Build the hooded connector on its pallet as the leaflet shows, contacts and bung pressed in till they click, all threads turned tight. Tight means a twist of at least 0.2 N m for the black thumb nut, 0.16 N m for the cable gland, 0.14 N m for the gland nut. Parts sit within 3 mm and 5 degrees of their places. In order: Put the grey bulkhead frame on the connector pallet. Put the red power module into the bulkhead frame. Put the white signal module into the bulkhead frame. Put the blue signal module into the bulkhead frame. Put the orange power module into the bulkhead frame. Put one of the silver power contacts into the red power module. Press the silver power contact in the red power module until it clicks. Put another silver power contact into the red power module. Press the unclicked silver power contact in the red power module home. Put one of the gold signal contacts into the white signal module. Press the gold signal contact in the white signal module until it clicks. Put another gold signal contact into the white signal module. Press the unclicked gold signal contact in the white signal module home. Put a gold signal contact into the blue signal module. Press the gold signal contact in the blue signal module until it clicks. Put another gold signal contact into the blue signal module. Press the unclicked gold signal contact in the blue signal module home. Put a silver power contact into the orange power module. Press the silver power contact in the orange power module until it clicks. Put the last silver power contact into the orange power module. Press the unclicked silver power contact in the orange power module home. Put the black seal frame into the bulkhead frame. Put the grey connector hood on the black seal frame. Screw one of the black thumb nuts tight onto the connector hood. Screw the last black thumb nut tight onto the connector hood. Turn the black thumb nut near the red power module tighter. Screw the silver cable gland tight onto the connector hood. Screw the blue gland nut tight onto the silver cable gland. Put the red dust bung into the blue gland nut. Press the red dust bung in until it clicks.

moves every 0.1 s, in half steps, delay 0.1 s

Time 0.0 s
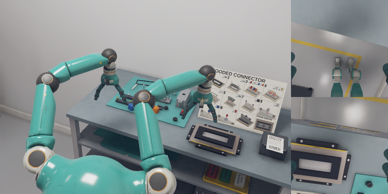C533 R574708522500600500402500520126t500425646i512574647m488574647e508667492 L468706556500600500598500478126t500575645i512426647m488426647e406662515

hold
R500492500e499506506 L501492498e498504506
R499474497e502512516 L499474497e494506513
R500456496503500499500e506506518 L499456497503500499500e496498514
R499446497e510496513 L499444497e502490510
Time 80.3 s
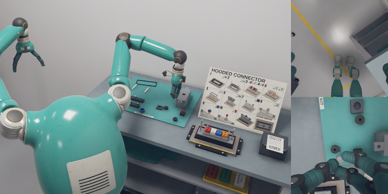C533 R556718581499600505542496591000t500490644i512511646m488499643e491650604 L352691607500600500590500544126t500575645i512426647m488426647e329659541

R582502426
R580500425503500499500
R580502425503500499500
R579500427
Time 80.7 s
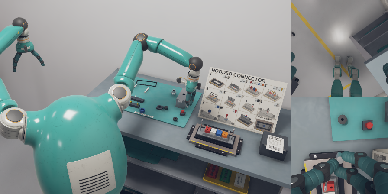C533 R572718567500600506542495591000t500490644i512511646m488499643e507649599 L352691607500600500590500544126t500575645i512426647m488426647e329659540

R582502426501500498500
R578506429503498499500
R565524439
R550542454
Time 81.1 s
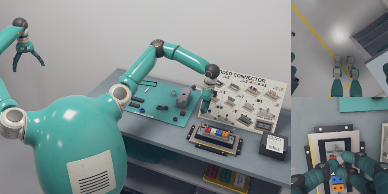C533 R590719549499600508541493591000t500490644i512511646m488499643e532655586 L352691607500600500590500544126t500575645i512426647m488426647e329659540

R528554475
R509556493501500498500
R500546500
R500530500
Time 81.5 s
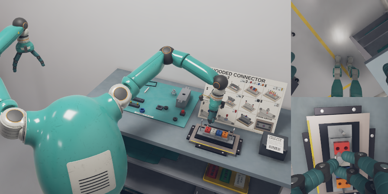C533 R596729545500600508541493591000t500490644i512511646m488499643e537658583 L352691607500600500590500544126t500575645i512426647m488426647e329659540

R500516500
hold
hold
hold
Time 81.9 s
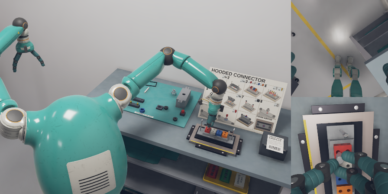C533 R596733545500600508541493591000t500490644i512511646m488499643e537659583 L352691607500600500590500544126t500575645i512426647m488426647e329659540

R500500500
R501506498498500499500
R501508498
R500508500
R498508499
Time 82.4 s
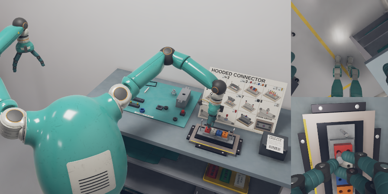C533 R596734544501600507540493591000t500490644i512511646m488499643e537659583 L352691607500600500590500544126t500575645i512426647m488426647e329659540

R500510500
R500510500
R500510500
R500510500
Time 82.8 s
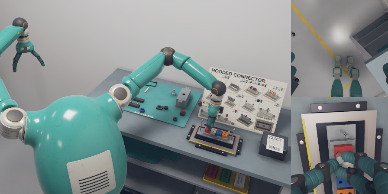C533 R596736544501600507541493591000t500490644i512511646m488499643e538659582 L352691607500600500590500544126t500575645i512426647m488426647e329659540

R500510500
R500510500
hold
hold
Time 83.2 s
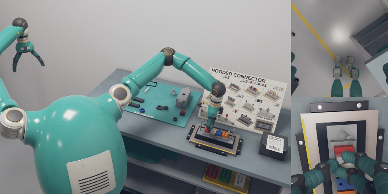C533 R596738544501600507541493591000t500490644i512511646m488499643e538659582 L352691607500600500590500544126t500575645i512426647m488426647e329659540

hold
R500502500t500504498i500493497m500498499
R500500500t500500499i500499500m500499500
Rt500499500i500501500m500502500
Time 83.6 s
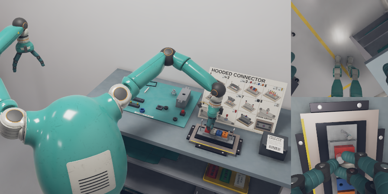C533 R596738544501600507541493591000t500490644i512511646m488499643e538659582 L352691607500600500590500544126t500575645i512426647m488426647e329659540

R500498500498500499500t500498500i500503500m500503500
R501488503496500500500t500497500i500504500m500504500
R500476504493500501500t500493500i500506500m500511501
R502472512491500501500t500494501i500504500m500514502
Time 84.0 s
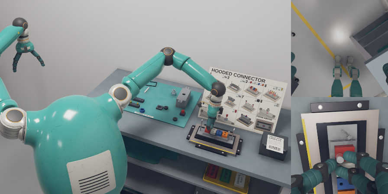C533 R596737544500600506541494591003t500488644i512514646m488501644e537659583 L352691607500600500590500544126t500575645i512426647m488426647e329659540

R502476520491500501500t500497501i500501500m500512502
R504488526494500499500t500499501m500508502
R505500524
R503508514
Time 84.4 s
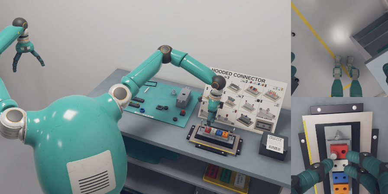C533 R596732549500600500541500591017t500482645i512517646m488515646e534657586 L352691607500600500590500544126t500575645i512426647m488426647e329659540

R500512504
R500514500m500501500
R500514500
R499512497
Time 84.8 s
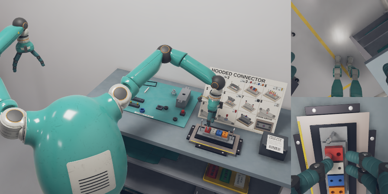C533 R597734550500600500541500591018t500482645i512517646m488516646e534658586 L352691607500600500590500544126t500575645i512426647m488426647e329659540

R497514497
R497518497t500498501
R499518497
R499516497t500495502
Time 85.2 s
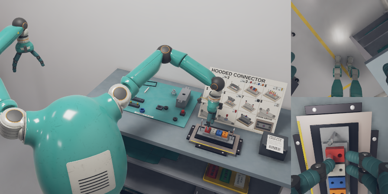C533 R596736549501600499541500591014t500485644i512517646m488517646e534658585 L351691607500600500590500544126t500575645i512426647m488426647e329659540

Rt500494502
Rt500493503i500501500
Rt500492503
Rt500492503
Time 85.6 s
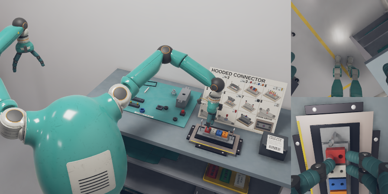C533 R596737549501600499541500591015t500485644i512517646m488517646e534658585 L352691607500600500590500544126t500575645i512426647m488426647e329659540

R500508500t500491504
R500498500t500491504
R500486500t500489504i500502500m500502500
R497464501t500491502
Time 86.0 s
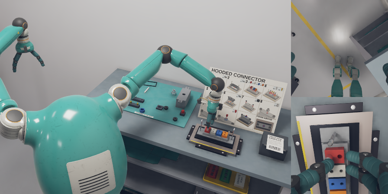C533 R596736549500600500541500591022t500479647i512518646m488517646e534658585 L352691607500600500590500544126t500575645i512426647m488426647e329659541

R491442507500498500500t500500499e480480507
R467432525500492500500t500505498
R443434547502486501500
R422454565500482500500
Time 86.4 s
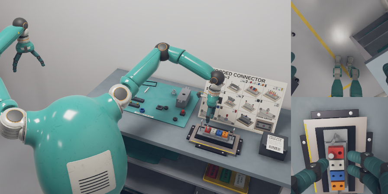C533 R591724553501600500537500593025t500477646i512519646m488519646e525652590 L352691607500600500590500544126t500575645i512426647m488426647e329659541

R409480576499478502500
R404496581499476502500
R403500580500478500500
R403500580500478500500
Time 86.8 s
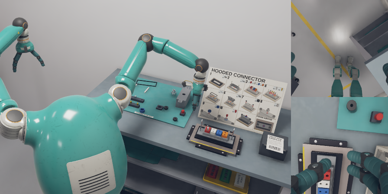C533 R572720569501600500522500598023t500479646i512519646m488519646e502646599 L352691607500600500590500544126t500575645i512426647m488426647e329659541

R403498580501478503500e386488517
R402498582501476503500e386492508
R402498582501476503500e390500503
R404500581500478500500e392508497
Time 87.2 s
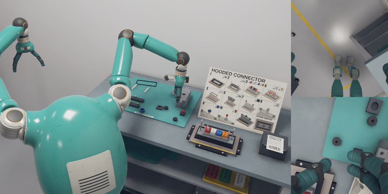C533 R551720587501600500504500600023t500479646i512519646m488519646e477645602 L352691607500600500590500544126t500575645i512426647m488426647e329659541

R404500581500478500500e393512491
R403500580500478500500e400514483
R403498580501478503500
R404498583501476503500
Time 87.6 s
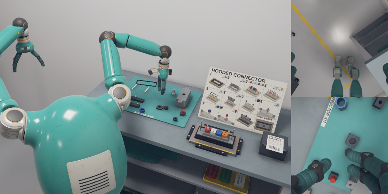C533 R533720602501600499490501599023t500479646i512519646m488519646e459647600 L352691607500600500590500544126t500575645i512426647m488426647e329659541

R404500581502476501500
R402504582502476501500e429522474
R405512579500478500500e442524477
R425540564499482502500e458530491
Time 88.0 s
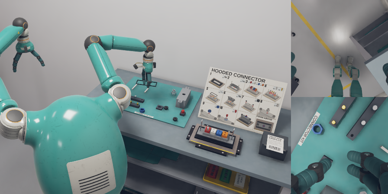C533 R512720620501600500472500596023t500479646i512519646m488519646e442653595 L352691607500600500590500544126t500575645i512426647m488426647e329659540

R444568545501486503500e472540505
R471570527e485534509 Le498500499
R489572511e490538513
R498550504e498522510
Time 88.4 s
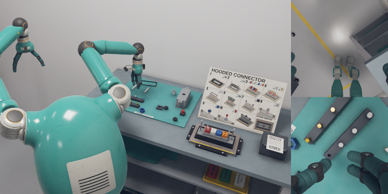C533 R499734630500600499463501593023t500479646i512519646m488519646e435662596 L352691607500600500590500544126t500575645i512426647m488426647e329659541

R500534500
R501520498
hold
hold
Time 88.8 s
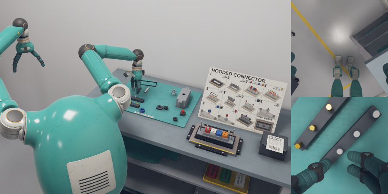C533 R499740631500600500463500593023t500479646i512519646m488519646e435665597 L352691607500600500590500544126t500575645i512426647m488426647e329659541

hold
R500512500
R500524500
R500534500
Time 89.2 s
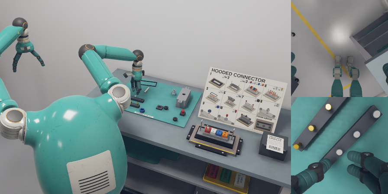C533 R499743631500600500463500593023t500479646i512519646m488519646e435666598 L352691607500600500590500544126t500575645i512426647m488426647e329659541

R500534500
R500528500
R500520500
hold
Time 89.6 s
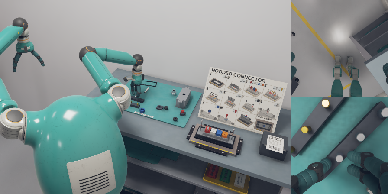C533 R499749631500600500463500593023t500479646i512519646m488519646e435669599 L352691607500600500590500544126t500575645i512426647m488426647e329659541

hold
R500500500
Rt500506499i500496500m500496500
hold
Rt500506500i500496500m500496500
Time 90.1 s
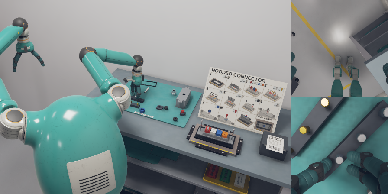C533 R499749631500600500463500593019t500482646i512518646m488517646e435670599 L352691607500600500590500544126t500575645i512426647m488426647e329659541

Rt500505500i500496500m500495500
Rt500504500i500496500
Rt500505500i500496500m500495500
Rt500505500i500495500m500495500
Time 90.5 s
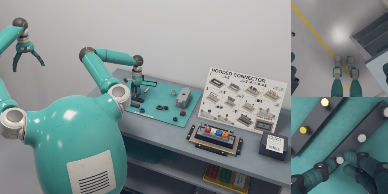C533 R499749630500600500463500593008t500488645i512513646m488512646e435670599 L352691607500600500590500544126t500575645i512426647m488426647e329659541

Rt500499500i500500501m500495500
Rt500499500i500501500m500495500
Rt500502499i500498499m500499500
Rt500508497i500494497m500497498
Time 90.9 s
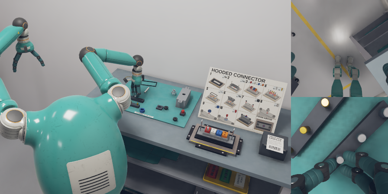C533 R499749630500600500463500593005t500488646i512513647m488507647e435670599 L352691607500600500590500544126t500575645i512426647m488426647e329659541

Rt500513495i500490497m500494497
Rt500515493i500487495m500492496
Rt500513494
Ri500486495
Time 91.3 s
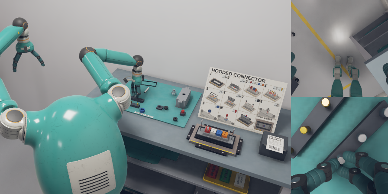C533 R499749630500600500463500593000t500492645i512513647m488502644e435670599 L352691607500600500590500544126t500575645i512426647m488426647e329659541

hold
hold
Ri500486494
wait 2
R499494502
R499488502
R499480502
R500476500t500507497i500489496m500501500
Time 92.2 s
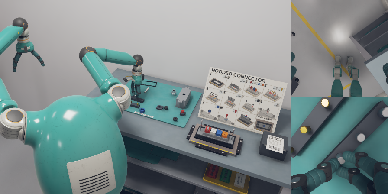C533 R499748631500600500463500593000t500492645i512512647m488501644e435668599 L352691607500600500590500544126t500575645i512426647m488426647e329659541

R501474498t500504499i500492497m500503501
R501476498
R500486500
hold
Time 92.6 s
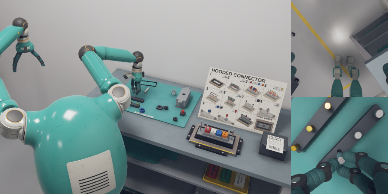C533 R499743631500600500463500593000t500491646i512513647m488503644e434666598 L352691607500600500590500544126t500575645i512426647m488426647e329659541

hold
R500482500
R501462498e500476489
R501440498e503462484
